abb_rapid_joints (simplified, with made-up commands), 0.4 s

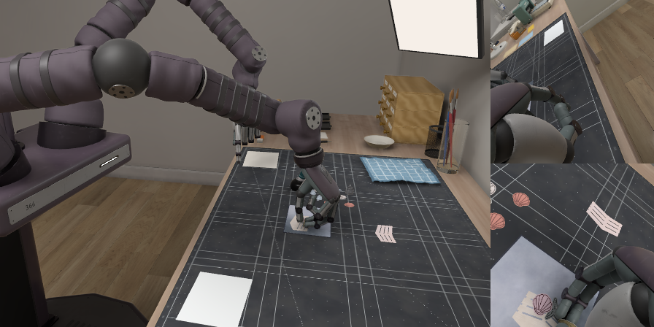R joints -14 79 28 60 -68 53 56, 688 141 24, -35 -3 -94, 93 12 -35, 3, tips 15 34 139, 24 51 140, 6 53 140, -9 34 64, -22 33 57. L joints 54 25 27 108 11 47 -109, 443 393 75, 0 0 -100, -34 94 0, 0, tips 32 -81 95, 22 -121 137, 5 -32 67, -9 -30 61, -22 -31 56. Torso joints 507. Camera 828 -732 509, -29 88 -37, 95 32 2
T_ROB_R: MoveAbsJ [-14.3,79.1,28.1,60.5,-67.8,53.4,56.3], v10, fine, tool0;
T_ROB_R: g_MoveTo 3.0;
T_ROB_R: Set_thumb [15.1,33.9,138.7];
T_ROB_R: Set_index [23.7,51.2,139.5];
T_ROB_R: Set_middle [6.4,52.5,139.9];
T_ROB_R: Set_ring [-8.9,33.6,63.8];
T_ROB_R: Set_little [-22.5,32.7,56.9];
T_ROB_L: MoveAbsJ [54.0,25.2,27.1,108.0,10.8,46.7,-109.3], v10, fine, tool0;
T_ROB_L: g_MoveTo 0.0;
T_ROB_L: Set_thumb [31.9,-81.2,95.1];
T_ROB_L: Set_index [22.4,-121.1,137.0];
T_ROB_L: Set_middle [5.5,-31.6,66.7];
T_ROB_L: Set_ring [-9.2,-29.6,61.0];
T_ROB_L: Set_little [-21.8,-30.7,56.2];
Set_torso [507.2];

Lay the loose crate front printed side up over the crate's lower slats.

T_ROB_R: MoveAbsJ [-14.4,78.8,28.2,60.5,-67.7,53.6,56.3], v10, fine, tool0;
T_ROB_R: g_MoveTo 32.9;
T_ROB_R: Set_thumb [15.1,17.7,139.3];
T_ROB_R: Set_index [23.7,65.3,140.6];
T_ROB_R: Set_middle [6.4,66.4,141.0];
T_ROB_R: Set_ring [-8.9,32.5,68.6];
T_ROB_R: Set_little [-22.5,31.6,61.9];
T_ROB_L: Set_thumb [31.9,-81.1,94.0];
T_ROB_L: Set_middle [5.5,-31.6,66.6];
